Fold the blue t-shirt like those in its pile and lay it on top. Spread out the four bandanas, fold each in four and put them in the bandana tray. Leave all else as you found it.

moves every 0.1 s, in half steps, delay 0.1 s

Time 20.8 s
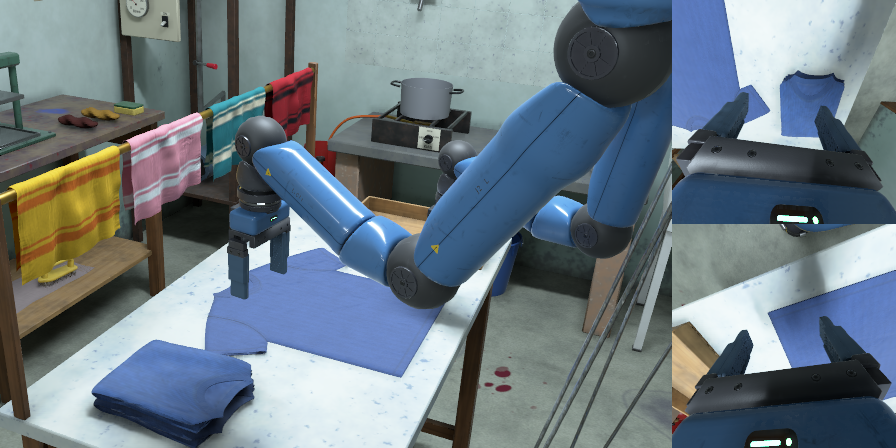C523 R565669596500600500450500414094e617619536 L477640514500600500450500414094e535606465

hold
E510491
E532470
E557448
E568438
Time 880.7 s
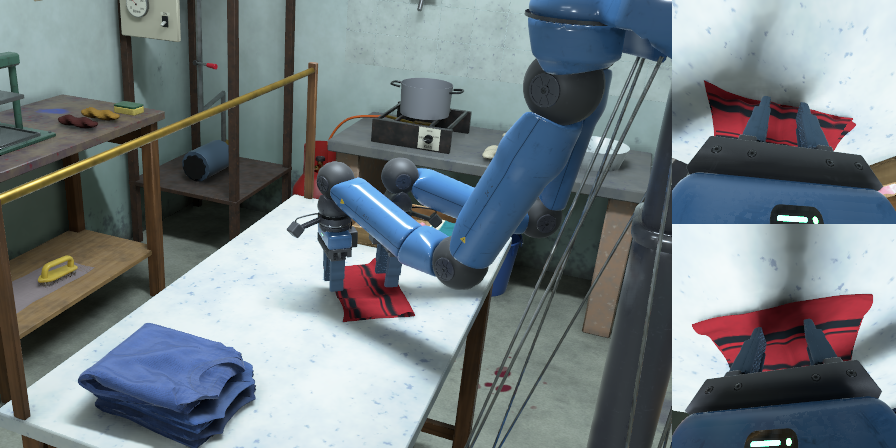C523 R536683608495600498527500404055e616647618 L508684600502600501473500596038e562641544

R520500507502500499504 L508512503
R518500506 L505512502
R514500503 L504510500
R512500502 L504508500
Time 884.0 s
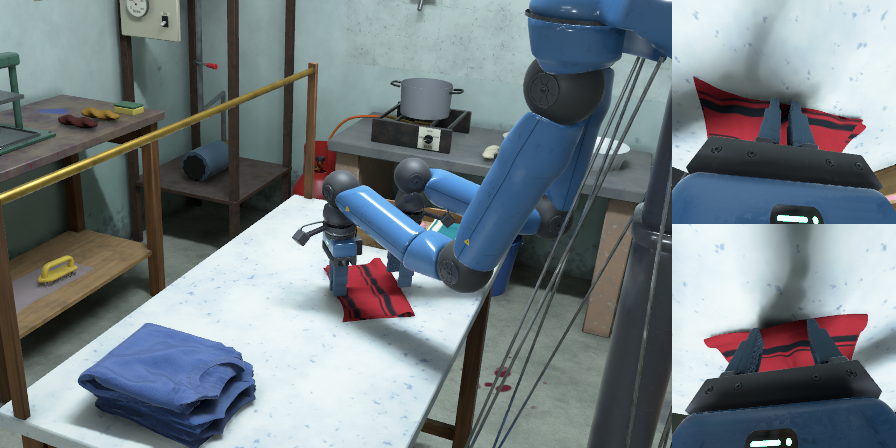C523 R542684610495600499527500404063e622647619 L510689600502600501473500596015e564642543

hold
L500500500500500500496
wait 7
L500500500500500500497
L500500500500500500507
hold
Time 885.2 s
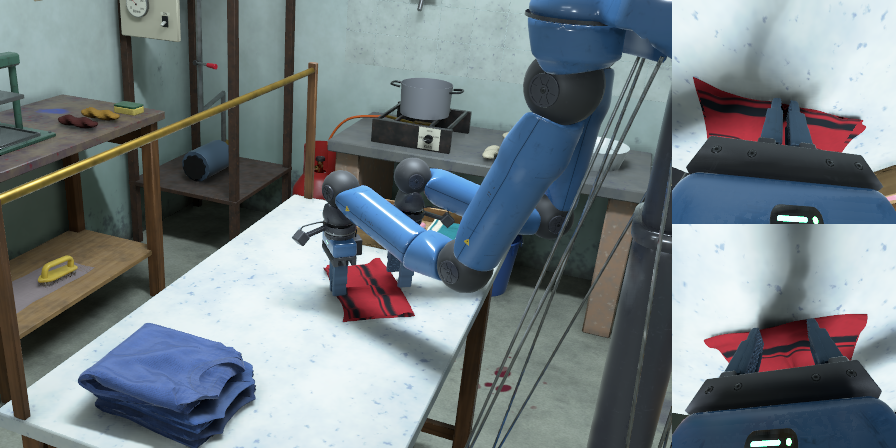C523 R542684610495600499527500404063e622647619 L510689601502600501473500596011e564641543

hold
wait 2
L500498500500500500510
hold
L500500500500500500489
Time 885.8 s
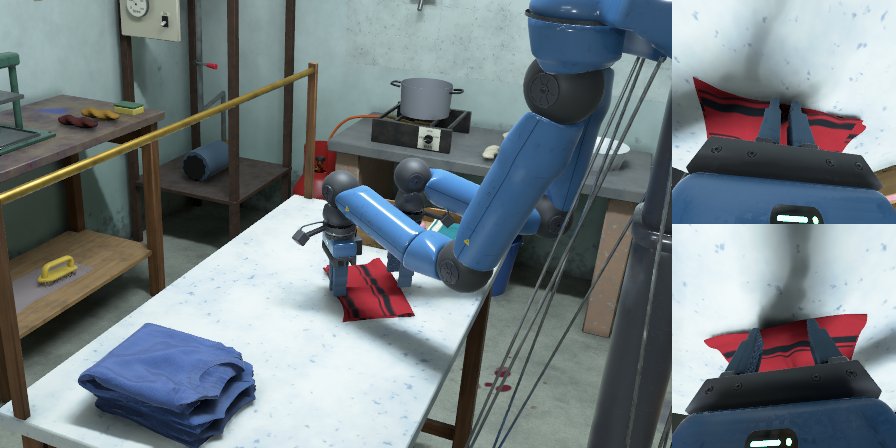C523 R542684610495600499527500404063e622647619 L510689601502600501473500596019e564641543

hold
hold
hold
hold
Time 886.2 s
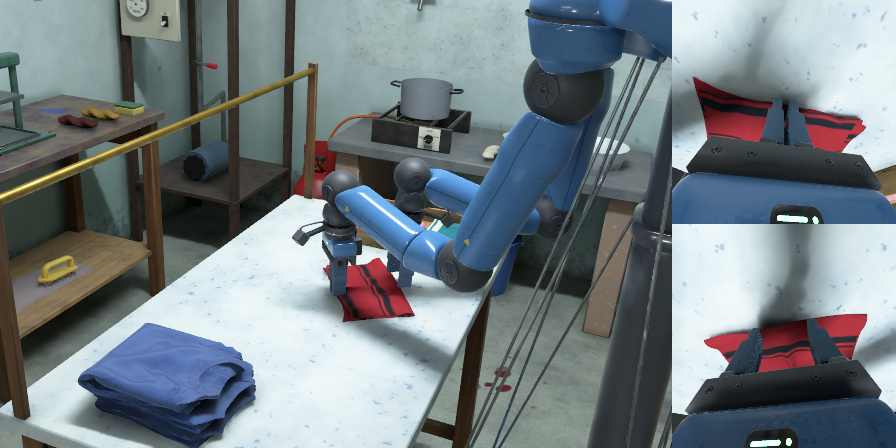C523 R542684610495600499527500404063e622647619 L510689601502600501473500596006e564641543

hold
L500500500500500500497
hold
L500498500500500500505
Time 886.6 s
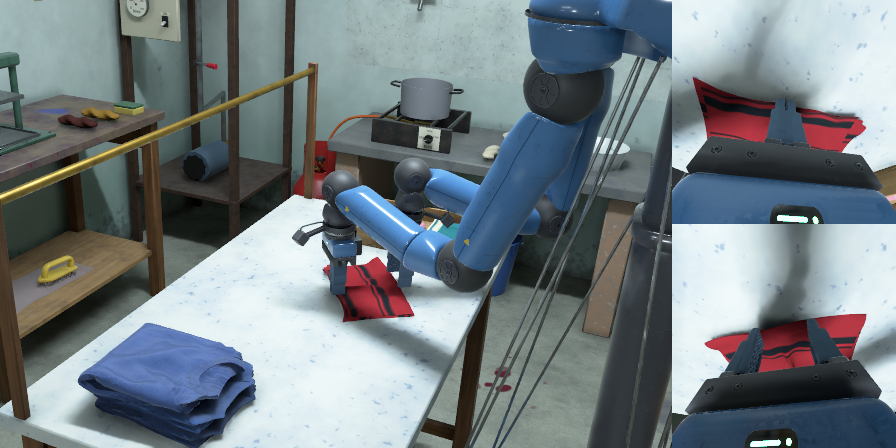C523 R542684610495600499527500404063e622647619 L510689601502600501473500596002e564641543

hold
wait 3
L502500499500500500495
hold
L500500500
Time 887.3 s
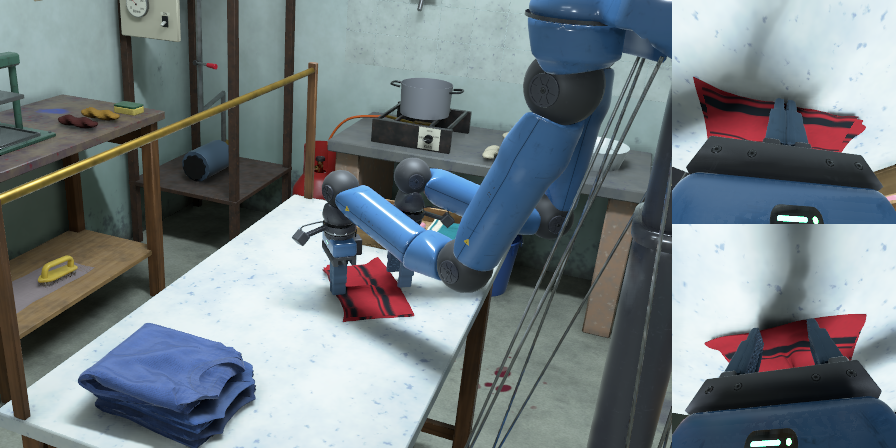C523 R542684610495600499527500404063e622647619 L510689600502600501473500596004e564641543

hold
hold
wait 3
L502498499
L502496499
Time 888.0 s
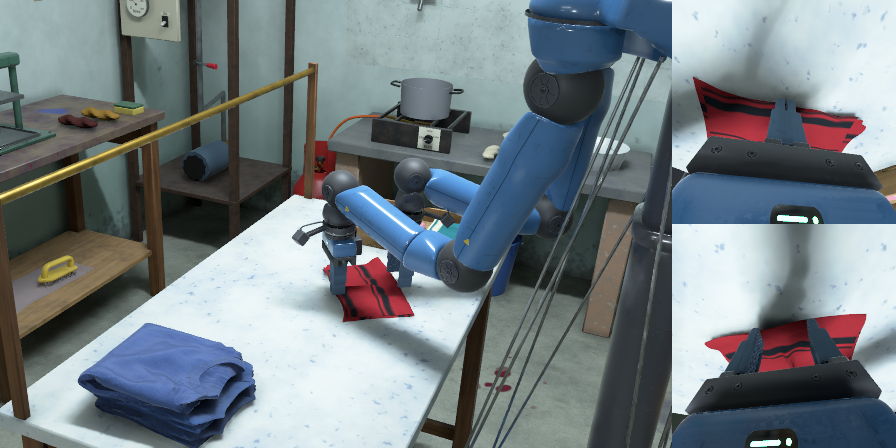C523 R542684610495600499527500404063e622647619 L510689601502600501473500596002e564641543

R503500501 L504494500
L505494502
L508498503
R502498499 L510500503
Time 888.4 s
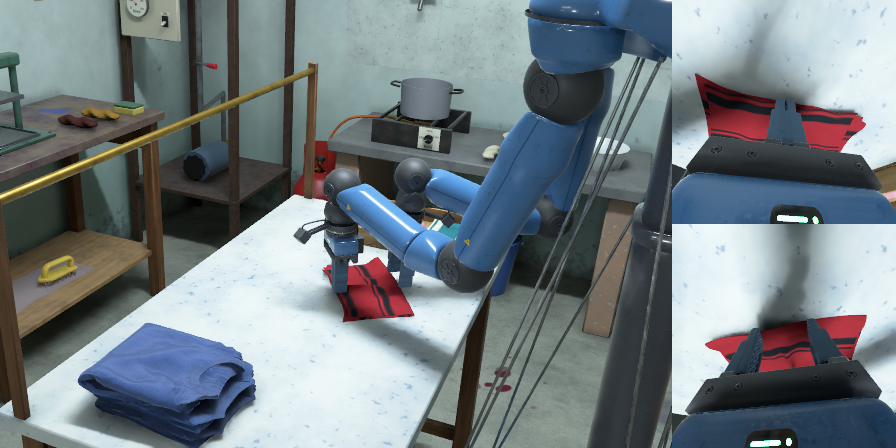C523 R543684610495600499527500404063e622647619 L511688601502600501473500596002e564642543

L510500503
R503500501 L510500503
L510500503
L510500503
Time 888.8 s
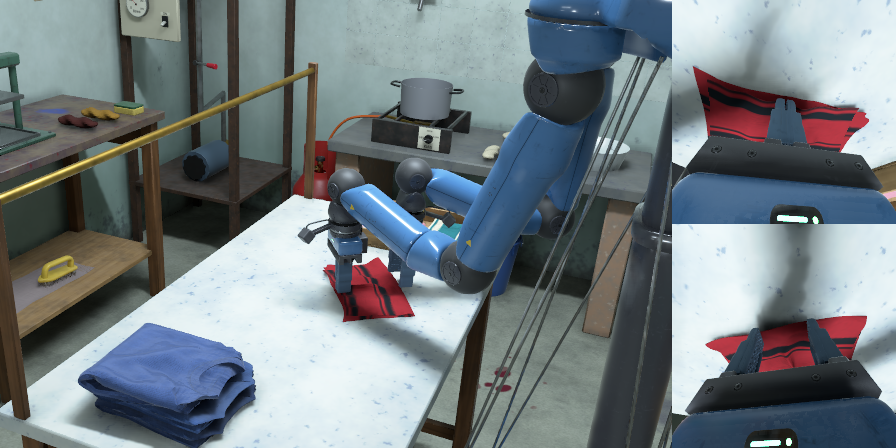C523 R543684610495600499527500404063e622647619 L513688601502600501473500596002e565642543

L507500501
L504500500
L503500501
hold
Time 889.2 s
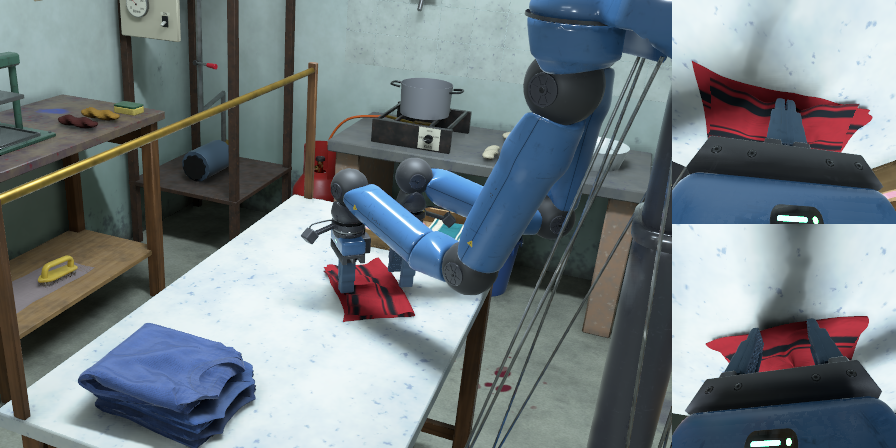C523 R543684610495600499527500404063e622647619 L515688602502600501473500596002e566642543

hold
L503500501
L503502501500500500512
L503504501
L503502501500500500522
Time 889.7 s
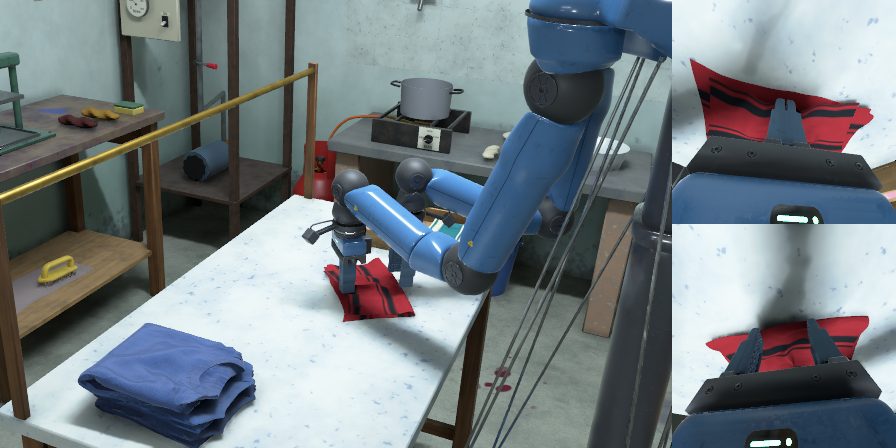C523 R543684610495600499527500404063e622647619 L515689602502600501473500596002e566642543

L502500499
hold
hold
L500500500500500500510
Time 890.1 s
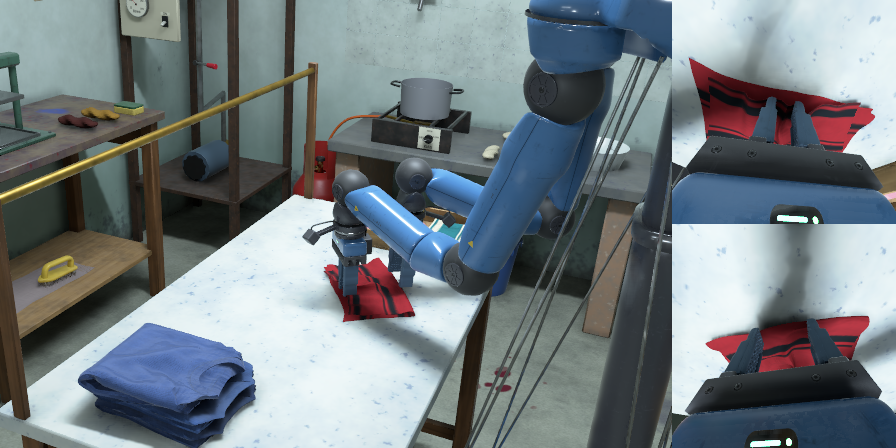C523 R543684610495600499527500404063e622647619 L515689602502600501473500596024e566642542

hold
L500498500500500500508
hold
L500496500
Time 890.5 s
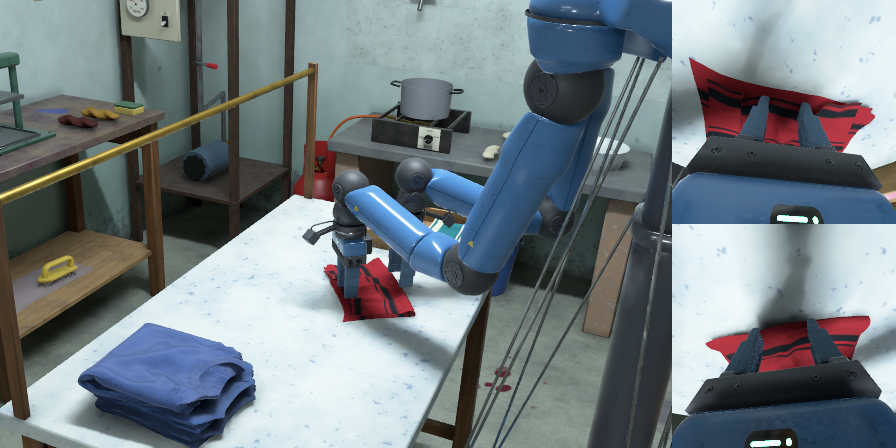C523 R543684610495600499527500404063e622647619 L515689602502600501473500596042e566642543

L500492500
L500488500500500500503
R497498499 L497486499
L495488498
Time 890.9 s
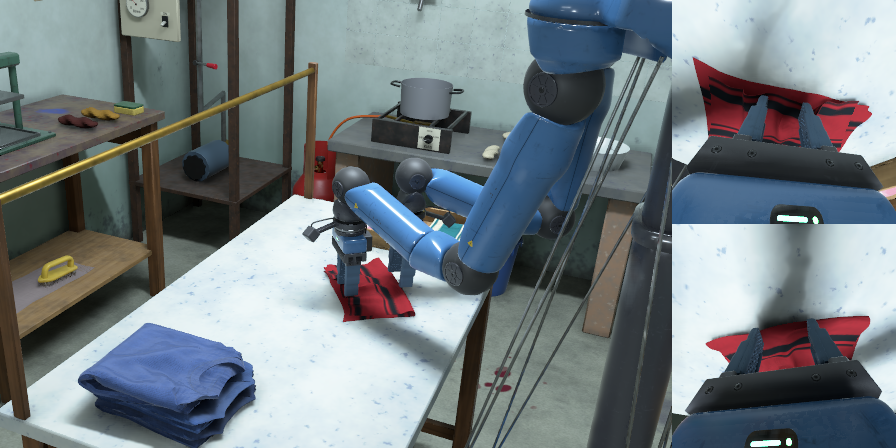C523 R543684610495600499527500404063e622647619 L515686602502600501473500596045e566642543

R495500498 L490492496
R495502498 L483494496
R495504498 L478498494
R496504500 L477500492
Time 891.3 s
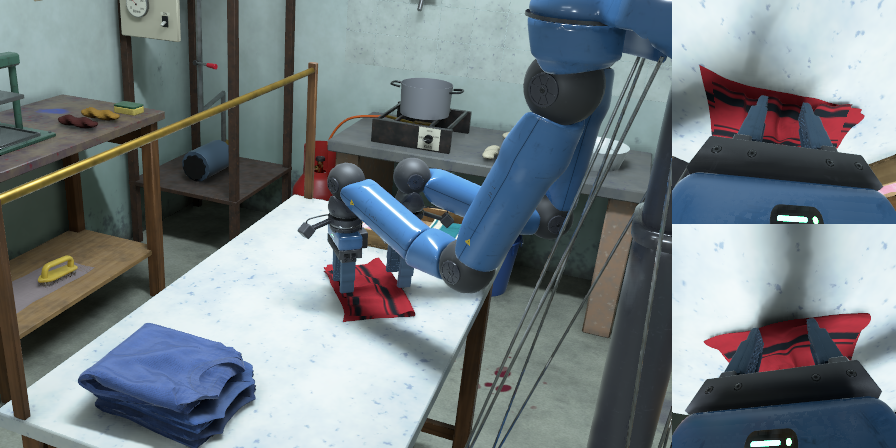C523 R542684610495600499527500404063e621647619 L512685601502600501473500596045e565642543

R497504499 L481498495
L486498497
R500500500 L493500499
L497500499
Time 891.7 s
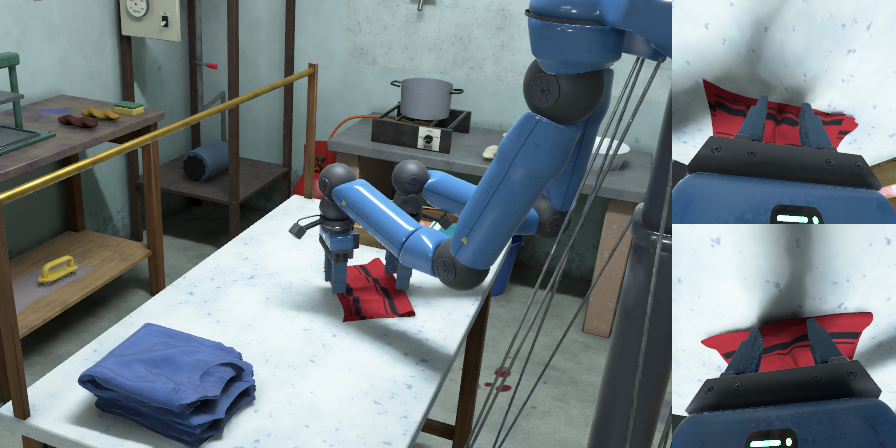C523 R541685610495600499527500404063e621647619 L508685600503600501473500596045e562641544

hold
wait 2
L500502500501500502500
R500500500500500500497 L498504501500500504500
R500502500 L497506503498500505500
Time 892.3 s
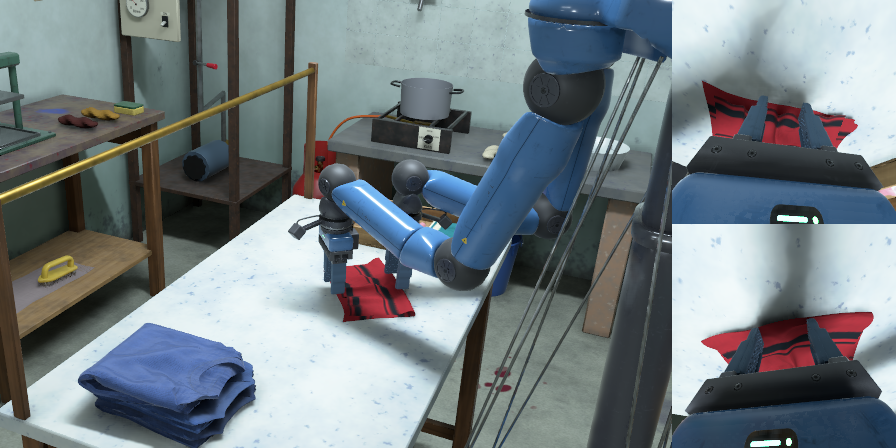C523 R541685610495600499527500404063e621647619 L508686600501600501473500596045e563641544

R500502500500500500495 L497508503498500505500
R501504502 L497508503500500504500
R501508502 L499510503499500503500
R500510500 L500510500499500503500
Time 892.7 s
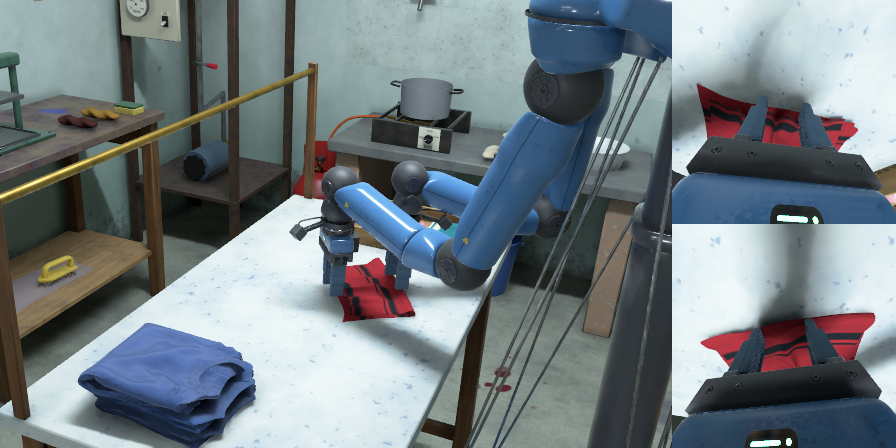C523 R541686610495600499527500404058e621647619 L507687601498600500473500596045e563641544

R502512499 L502510499
R504512500 L503510501
R504512500 L503510501
R503510501
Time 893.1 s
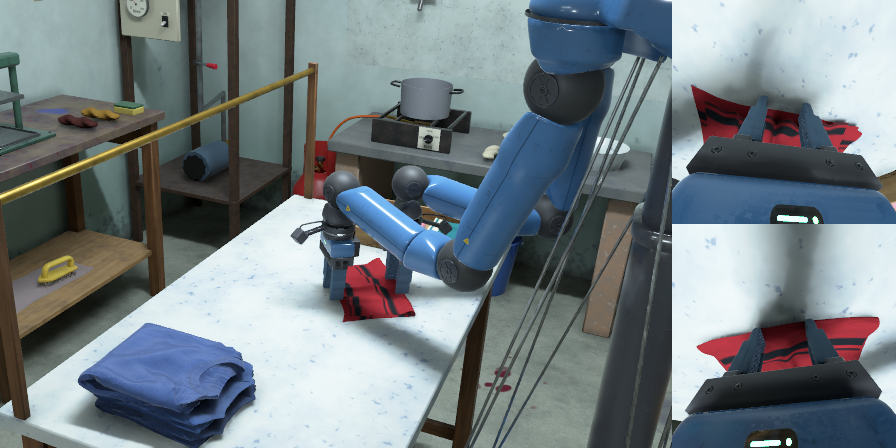C523 R542688610495600499527500404058e622647619 L507690601497600499473500596045e564641544

R501508502 L500506500
R498508501
R500508500
hold
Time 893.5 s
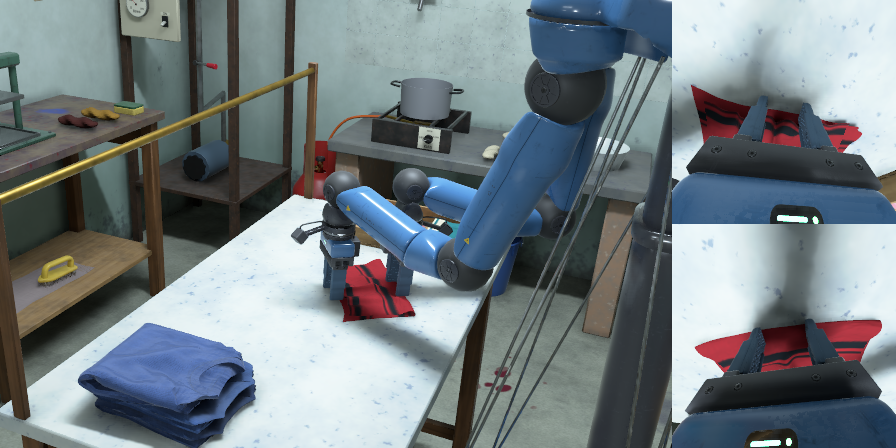C523 R542689610495600499527500404058e622647619 L507690601497600499473500596045e564641544

hold
R501508502500500500495 L500506500500500500497
hold
hold
hold
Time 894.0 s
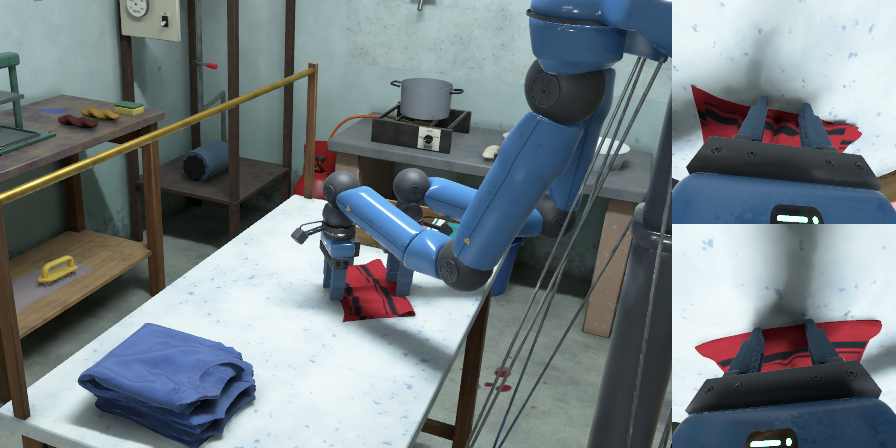C523 R542689610495600499527500404055e623647619 L507690601497600499473500596042e564641544

hold
hold
R500508500499500498495 L500506500500500500497
hold
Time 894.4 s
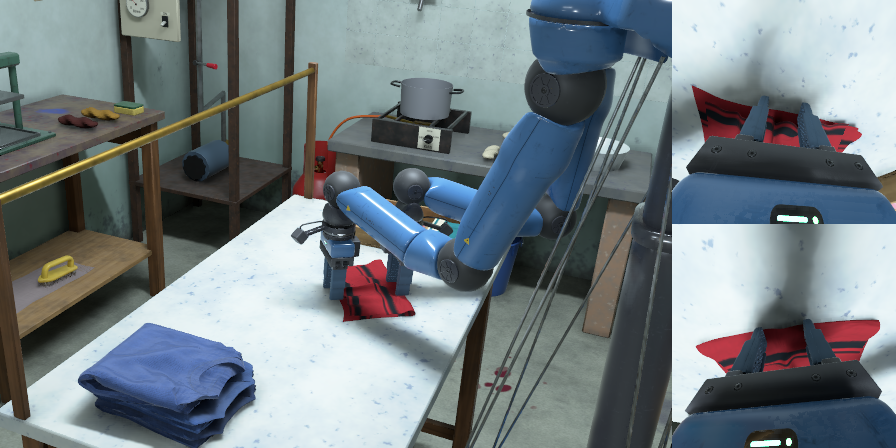C523 R542689610495600499527500404048e623647619 L507690601497600499473500596039e564641544

hold
hold
R500508500500500500495 L500506500500500500497
hold
hold
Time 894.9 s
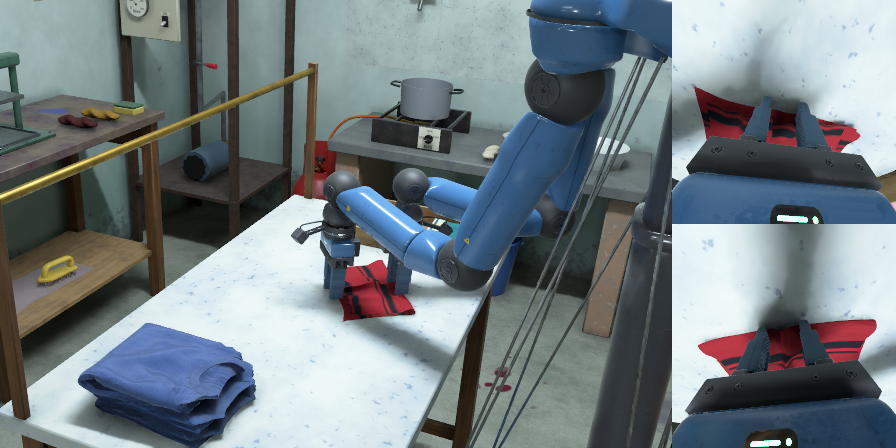C523 R542689610495600499527500404043e623647619 L508690601497600499473500596036e564641544

hold
R501508502500500500496 L500506500500500500496
hold
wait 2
R501508502499500498495 L500508500500500500497
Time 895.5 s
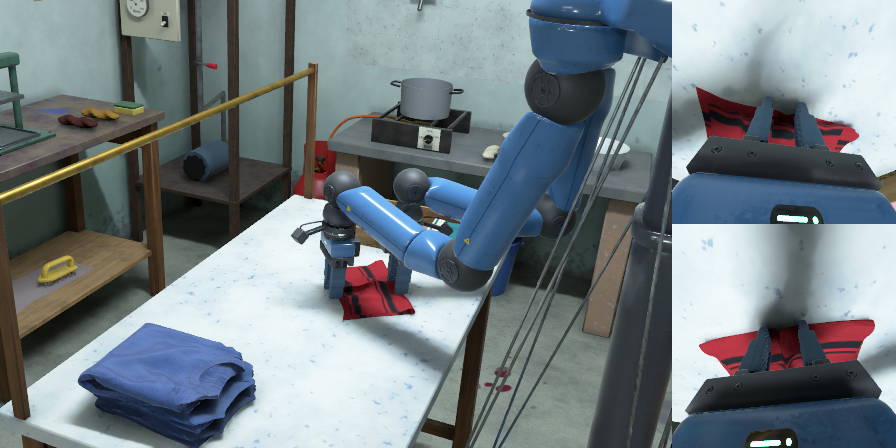C523 R542689610494600499527500404040e623647619 L508690601497600499473500596033e564641544

hold
R500508500
hold
R500508500500500500496 L500506500499500498497
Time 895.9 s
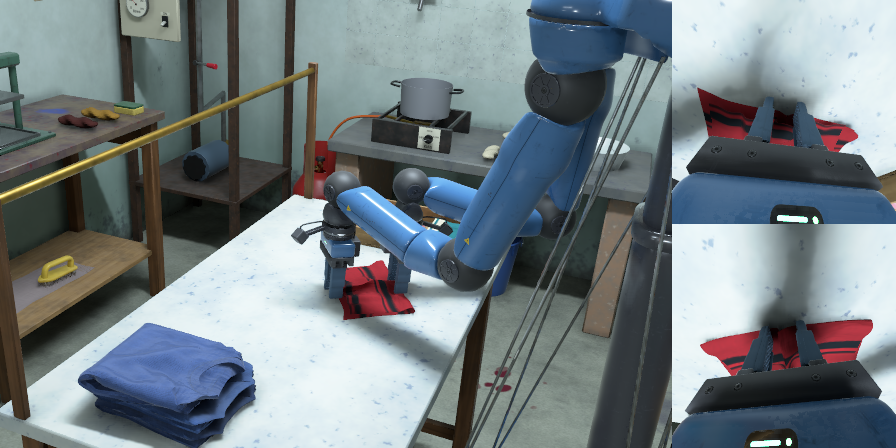C523 R542689610495600499527500404035e623647619 L508690601497600499473500596030e564641544

hold
hold
hold
R501508502499500498495 L500506500500500500497
hold
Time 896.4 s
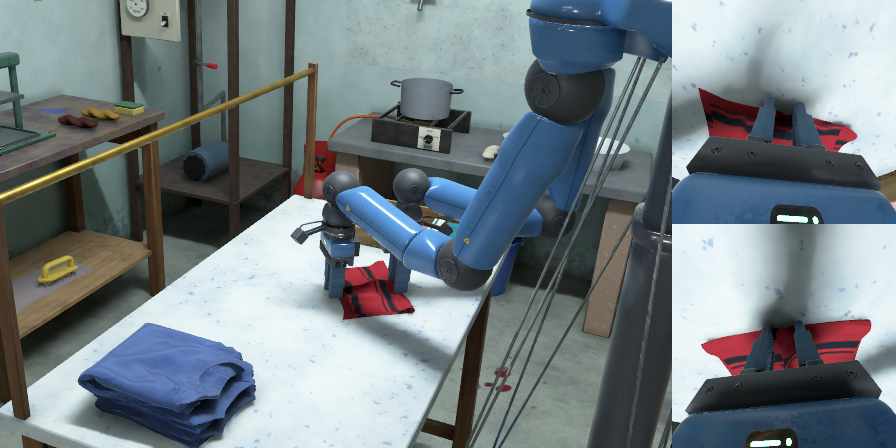C523 R542689610495600499527500404031e623647619 L508690601497600499473500596027e564641544

hold
hold
R500508500500500500495 L499506498500500500497
hold
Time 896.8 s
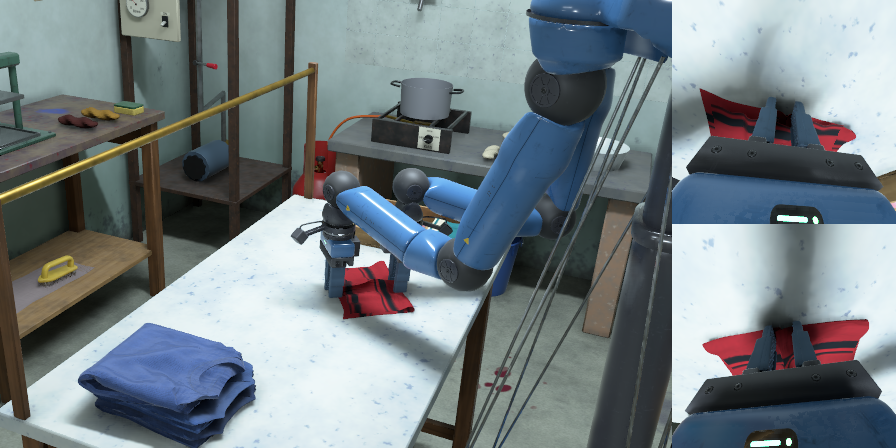C523 R542689610495600499527500404022e622647619 L508690601497600499473500596021e564641544

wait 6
R500508500499500498497 L500506500500500500497
hold
hold
hold
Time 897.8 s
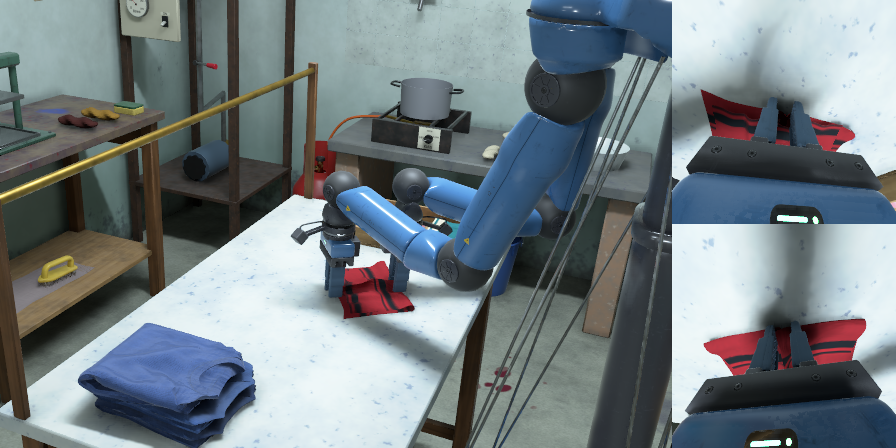C523 R542689610495600499527500404022e622647619 L508690601497600500473500596019e564641544

hold
hold
R501508502500500500496 L499506498500500500497
hold
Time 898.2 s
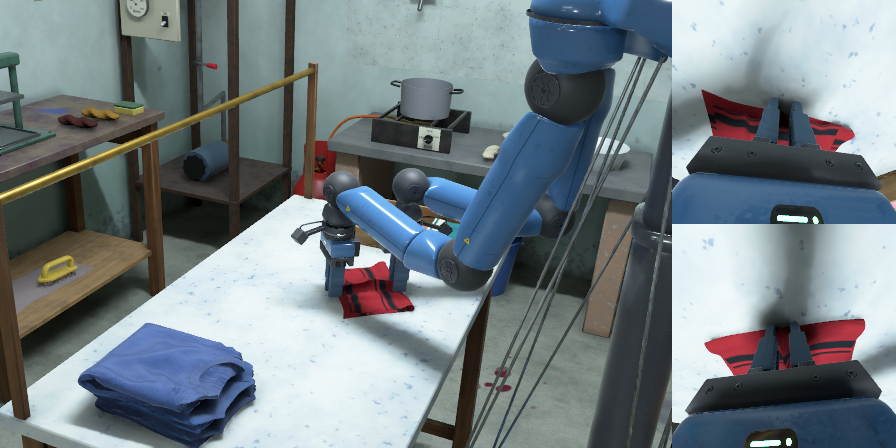C523 R542689610495600499527500404019e622647619 L508690601497600500473500596018e564641544

hold
hold
R501508502500502500496 L500506500500500500497
hold
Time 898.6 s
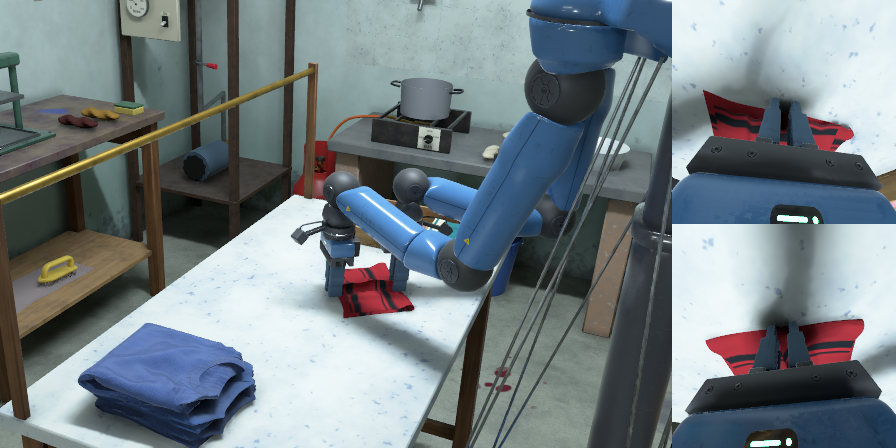C523 R542689610495600499527500404013e623647619 L508690601497600500473499596013e564641544

R500508500499500498500
hold
R501508502500500500497 L500506500498500501497
R501508502500500500497 L500506500500500500497
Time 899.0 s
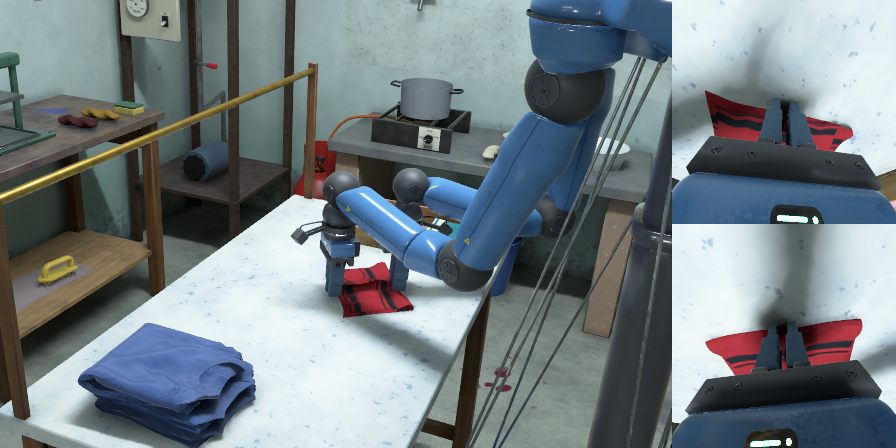C523 R542689610495600498527500404010e622647619 L508690601497600500473500596009e564641544

L500506500500500500500
hold
hold
R501508502501500497497 L497506499500500500497
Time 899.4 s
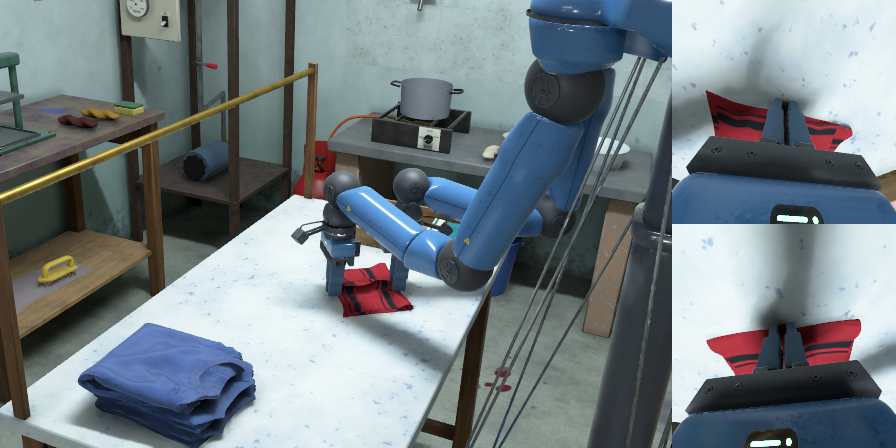C523 R542689610494600498527500404010e623647619 L508690601497600500473500596009e564641544

hold
L499506498500500500505
R502508499500500500497 L500506500500500500495
hold
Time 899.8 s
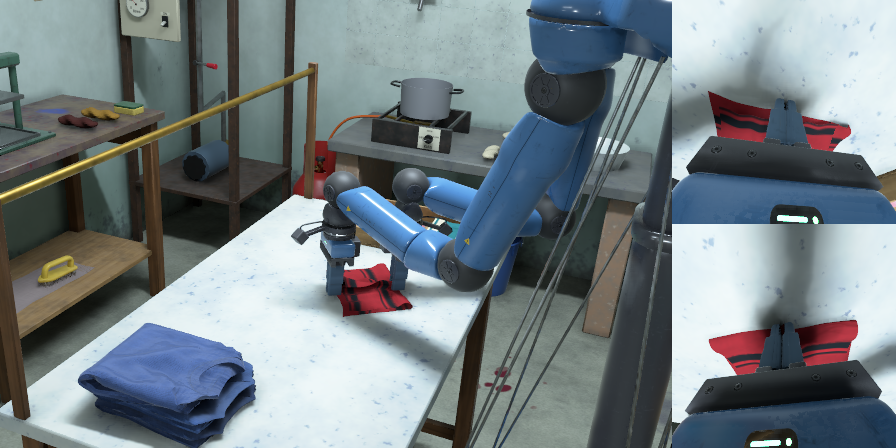C523 R542689610495600499527500404003e622647619 L508690601497600500473499596003e564641544

hold
hold
hold
hold
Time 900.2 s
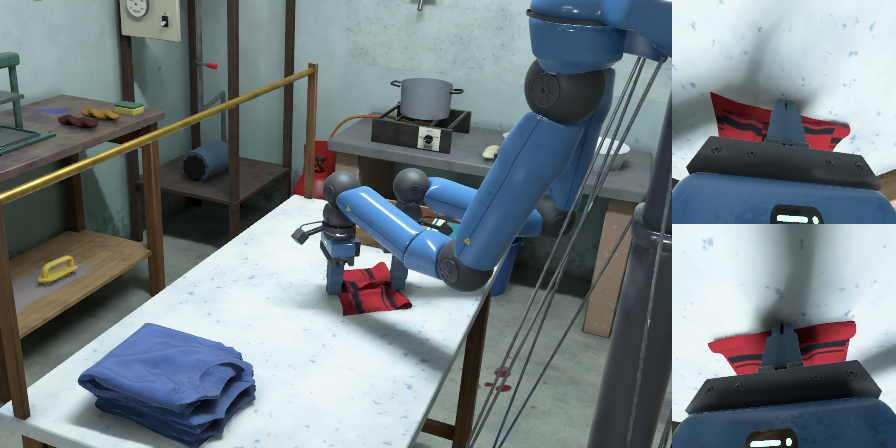C523 R542689610495600499527500404003e623647619 L508690601497600500473499596002e564641544

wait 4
R501504502 L499504498
R501500502 L499500498
R500494500499502498500 L499492498499502498500
R499486498 L499484498
R499480498 L499480498501500497500
R499478498 L499478498501500497500
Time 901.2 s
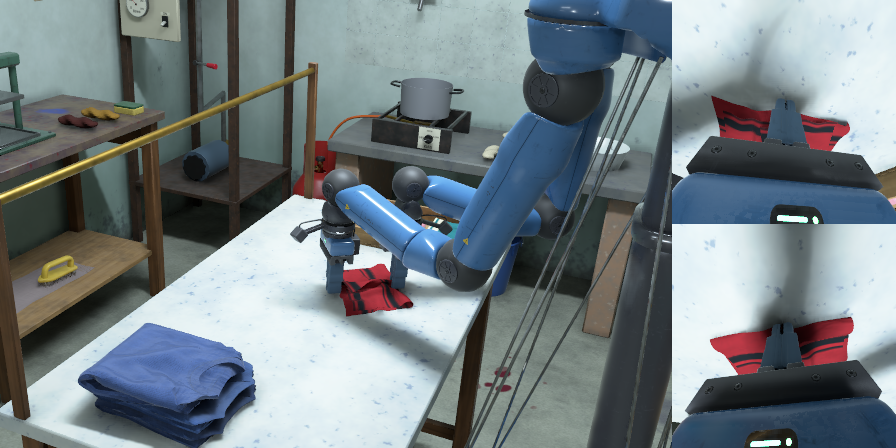C523 R542687610495600499526500403003e622647619 L508687601498600500474500597002e563641544

R498478496 L497476499501500497500
R497478497 L497478499501500497500
R497478497 L497480497500500496500
R496480495501500502500 L497480497
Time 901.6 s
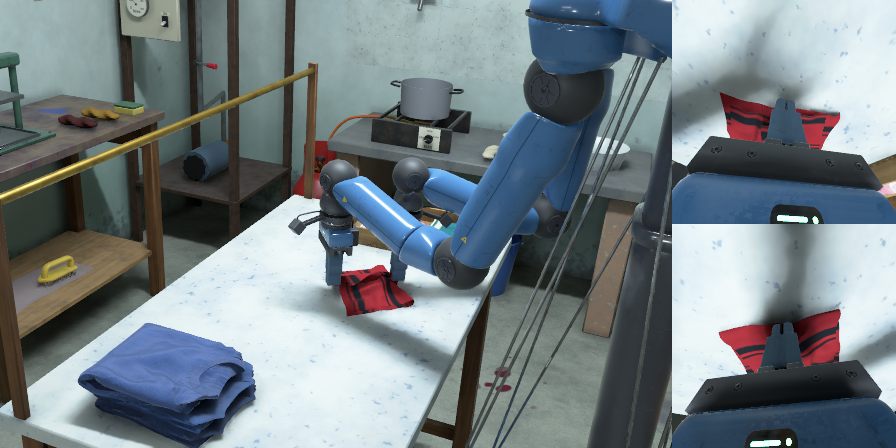C523 R541683610495600499526500404003e620647619 L507683600500600501474499597002e562641544

R494482496499500503500 L494480496499500498500
R494484496 L494482496501500497500
R497488497 L496488495
R497492499 L497492497
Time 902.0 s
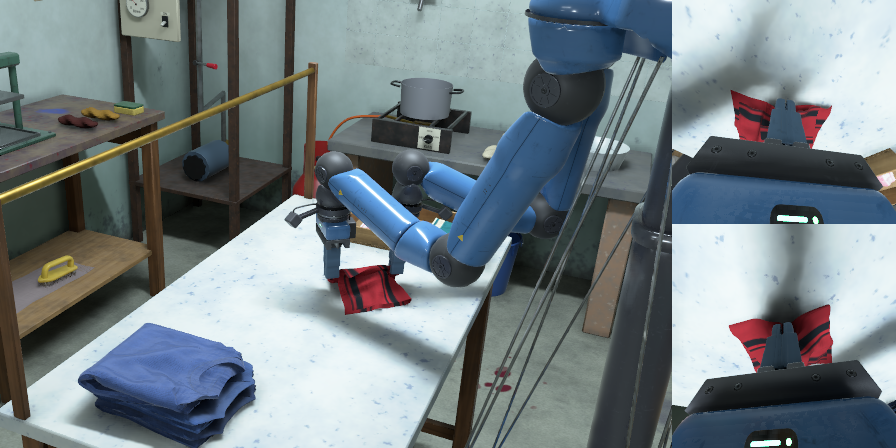C523 R540678609494600498526500404003e618647619 L506678599503600501474499596002e560640545

hold
R500498500
R500500500501500502500
hold
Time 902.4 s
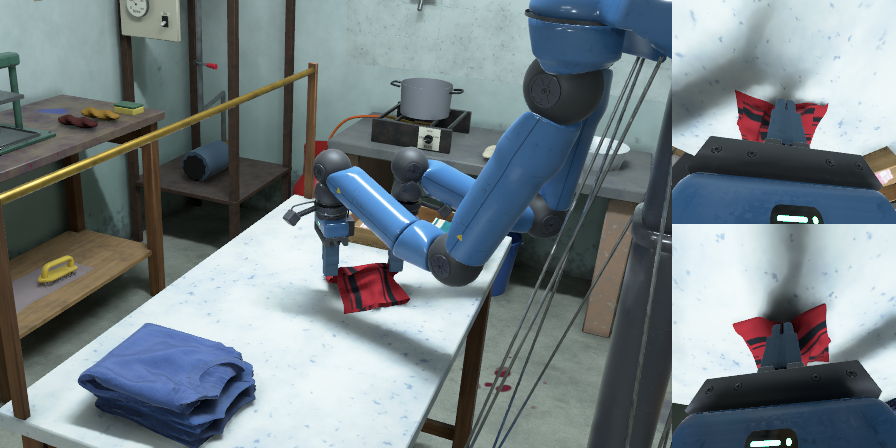C523 R540678608494600498526500404003e618647619 L506678599503600501474499597002e560640545

R502500499
hold
hold
hold
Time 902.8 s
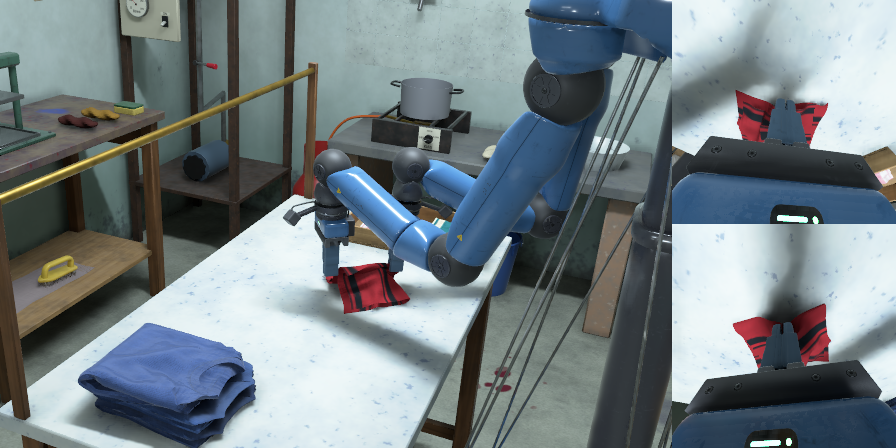C523 R540678608493600498526500404003e618647619 L506678599503600501474499597002e560640545

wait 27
R497494499501502502500 L497494499501500502500
R494488496500502504500 L494488496502500504500
R493482492500500506500 L493482492504502505500
R490478491501500508500 L490478491506502508500
R487474488502502510500 L487474490506500510500
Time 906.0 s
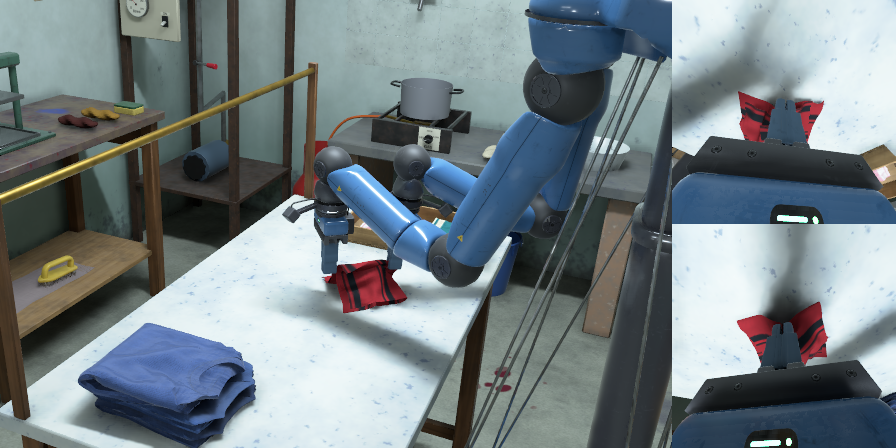C523 R539675608490600499525501403003e618647618 L505675598500600503474497597002e560640544

R483472485503502512500 L485472489506502510500
R481472484502502510500 L482474488506502508500
R481474484501502508500 L479476487503502507500
R481478484500504506500 L479478487501502508500
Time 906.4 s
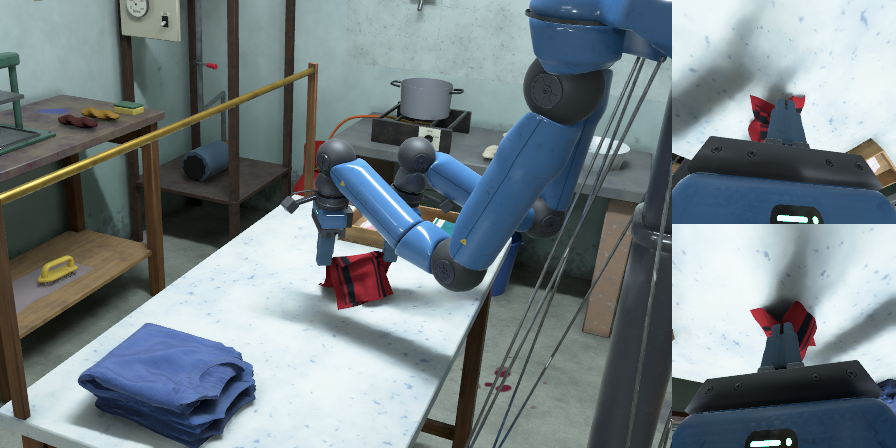C523 R535669605482598501524505403003e616647618 L501669596493599508476491597002e561641542

R480480482500504504500 L479478487501502508500
R477480481500502504500 L477480486502504506500
R477482481498502505500 L476482484502504506500
R476482479498504505500 L476482484500504506500
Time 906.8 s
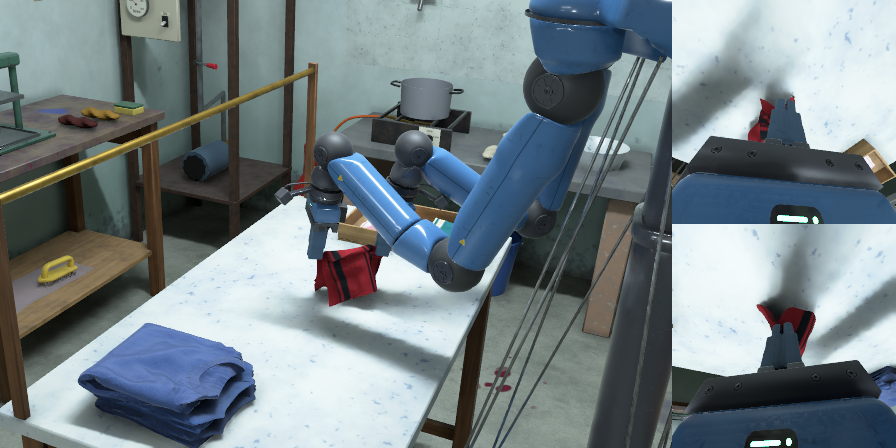C523 R530665601478598501521506402003e611646616 L496665593488599509479488597002e560641542

R476482478500506504500 L474484485500506506500
R476484478500506504500 L472484484500506506500
R476486478499504503500 L472486484502504504500
R476488478499504503500 L475488486501504502500
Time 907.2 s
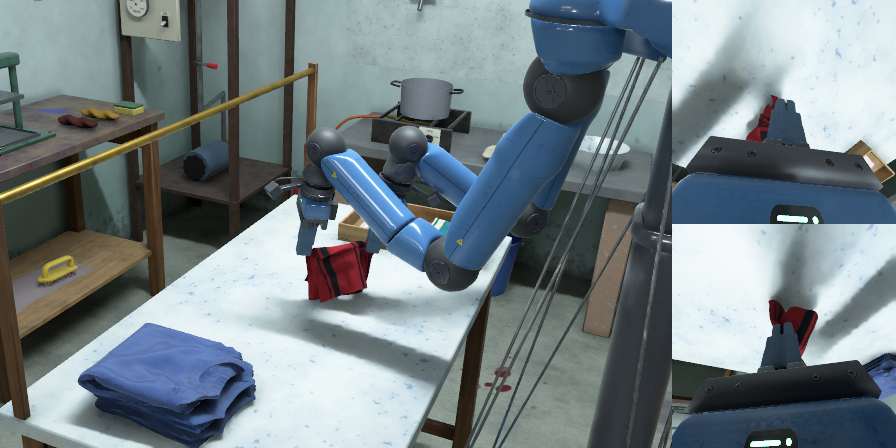C523 R525661596475597502517506402003e606645614 L490661589484598511483487598002e557640541

R479492481499504503500 L479490485499506503500
R484494487496504502500 L485494489
R490496491 L489496494501502502500
hold
